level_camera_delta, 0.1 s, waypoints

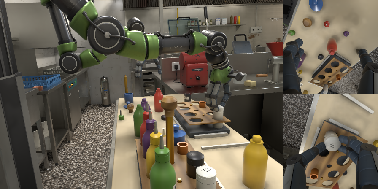R 271 225 707, -8 99 -8, -82 -11 -57, 25, tips 0 -18 142, 12 24 146, -12 22 146. L 32 131 1022, 0 100 0, 80 0 60, 124, tips 0 73 146, 12 -68 148, -12 -68 147. Base. Camera 1238, -1 23 97, 100 5 0

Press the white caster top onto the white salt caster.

R500501500500500500486t500532482i500467485m500468486 L500500499500500500502t500501500i500494499m500494499 B500500500
